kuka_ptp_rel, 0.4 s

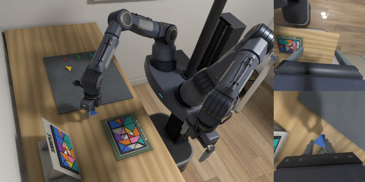R joints -16 70 20 60 -41 67 -83, 566 50 55, 0 0 -100, -78 -63 0, 39. L joints 10 1 -22 95 -17 74 -28, 330 462 272, 0 0 -100, 0 100 0, 110. Torso joints 535. Base. Camera 825 749 1000, -40 -57 -71, -89 42 16

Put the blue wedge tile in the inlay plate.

R: PTP_REL {A1 -6.45, A2 3.14, A3 5.06, A4 4.38, A5 -4.89, A6 -1.19, A7 -18.87}
R: GRIP(30.0)
L: PTP_REL {A1 -0.03, A2 0.00, A3 0.03, A4 0.02, A5 -0.03, A6 0.01, A7 0.08}
